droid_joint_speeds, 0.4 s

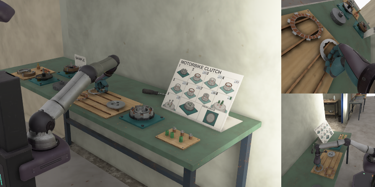R joints -12 65 30 32 1 79 -77, 655 301 3, 3 -14 -99, -18 97 -14, 3, tips 18 33 106, 19 58 108, 7 44 67, -10 41 60, -21 40 54. Torso joints 540. Base. Camera -635 -1314 787, 66 66 -36, 70 -71 0

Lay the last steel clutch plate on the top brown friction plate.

[0.30, -0.43, 0.00, 0.63, 0.10, -0.30, 0.21, 1.00, 0.000, 0.000, 0.000, 0.000, 0.000, 0.000, 0.000, 0.000, 0.000, 0.000, 0.000, 0.000, 0.000, 0.000, 0.000, 0.000, 0.000, 0.000, 0.000]
